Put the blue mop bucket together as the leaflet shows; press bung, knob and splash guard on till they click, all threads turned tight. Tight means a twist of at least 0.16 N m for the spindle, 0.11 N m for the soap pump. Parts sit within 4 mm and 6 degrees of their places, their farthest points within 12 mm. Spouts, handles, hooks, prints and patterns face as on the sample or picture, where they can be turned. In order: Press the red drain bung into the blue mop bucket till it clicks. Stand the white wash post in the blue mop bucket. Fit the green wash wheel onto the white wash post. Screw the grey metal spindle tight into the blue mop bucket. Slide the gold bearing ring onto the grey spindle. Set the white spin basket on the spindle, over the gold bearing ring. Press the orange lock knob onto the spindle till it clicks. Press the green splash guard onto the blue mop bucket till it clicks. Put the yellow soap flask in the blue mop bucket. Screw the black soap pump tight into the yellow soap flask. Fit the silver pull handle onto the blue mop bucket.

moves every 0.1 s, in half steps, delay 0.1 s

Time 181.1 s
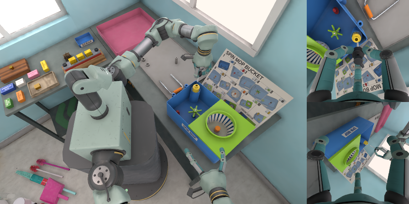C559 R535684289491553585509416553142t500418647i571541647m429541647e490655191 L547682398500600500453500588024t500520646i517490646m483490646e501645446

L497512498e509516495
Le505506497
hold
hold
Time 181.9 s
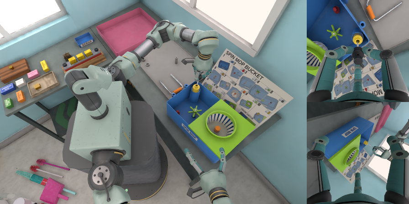C559 R535684290491553585509416553142t500418647i571541647m429541647e490655191 L547686397499600502453498588024t500520646i517490646m483490646e501648446

L497542500
L497542500
L497544500
L497542500
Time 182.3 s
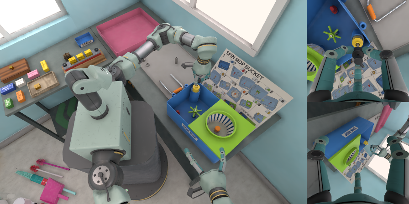C559 R535684290491553585509416553142t500418647i571541647m429541647e490655191 L547694397499600502453498588024t500520646i517490646m483490646e501653446

L497540500
L497534500
L497528500
L497520500
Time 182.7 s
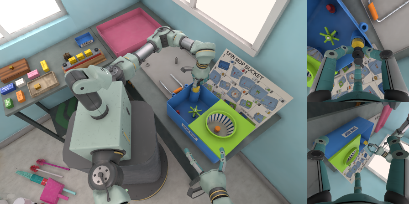C559 R535684290491553585509416553142t500418647i571541647m429541647e490655191 L547701397499600502453498588024t500520646i517490646m483490646e501658447

L499516502
L499514502
L497510500
L497504500
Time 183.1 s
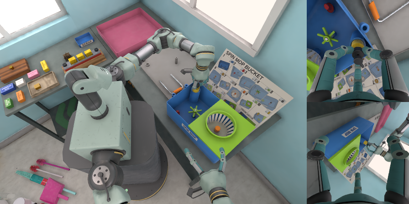C559 R535684290491553585509416553142t500418647i571541647m429541647e490655191 L547704397499600502453498588024t500520646i517490646m483490646e501660447

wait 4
L498498503t500485493i483511491m517511491
hold
hold
hold
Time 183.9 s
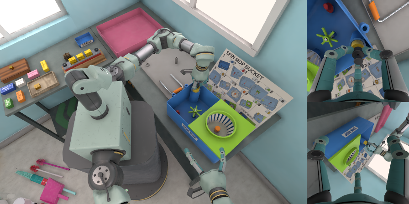C559 R535684290491553585509416553142t500418647i571541647m429541647e490655191 L547704398499600502453498588024t500520646i517490646m483490646e500660447

L496504502
L496510502500506500500
L496510502500542500500
L498510503500584500500
L498508503502616501500
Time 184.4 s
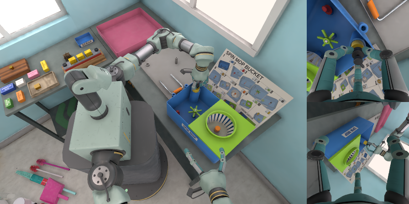C559 R535684289491553585509416553142t500418647i571541647m429541647e490655191 L547704398500600502471498596024t500520646i517490646m482491646e500659448

L498508503502628501500
L498508503500632500500
L498508503500632500500
L498508503500634500500
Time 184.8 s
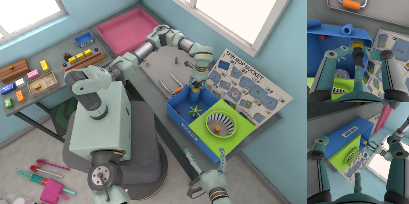C559 R535684289491553585509416553142t500418647i571541647m429541647e490655191 L547705398501600502537498593024t500520646i517489646m482491646e499656448

L498508503502632501500
L498508503502632501500t500485493i484513491m518509491
L498508503500632500500
L498508503499632502500
